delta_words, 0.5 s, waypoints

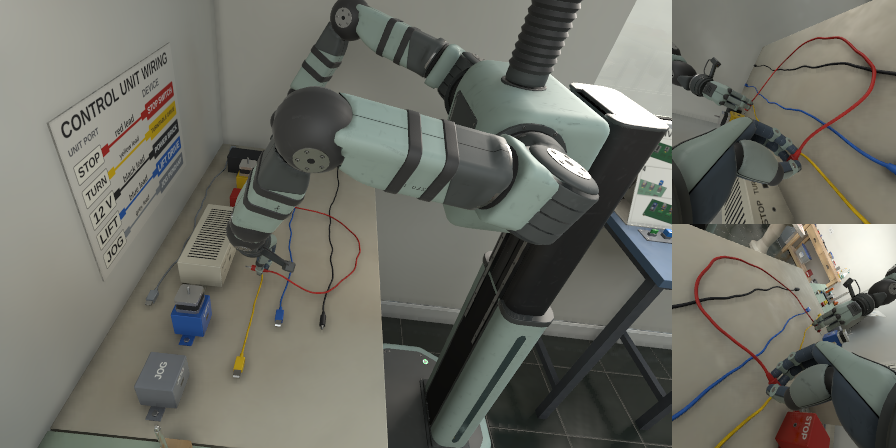R -81 614 868, -11 99 1, 9 2 -100, 6, tips 13 29 104, 20 49 105, 5 48 105, -8 34 48. L -90 616 616, -13 99 0, -21 -2 -98, 6, tips 13 -30 104, 20 -47 105, 5 -48 105, -8 -34 48. Base. Camera 660, 7 61 79, 99 -11 0

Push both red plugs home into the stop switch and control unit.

R left 5 down 6 away 2 tipaway 0 close 6t501512496i499495498m500494498r500501499 L left 6 down 6 tipaway 0 close 6t502482493i498509496m500510495r500499498 B500500500
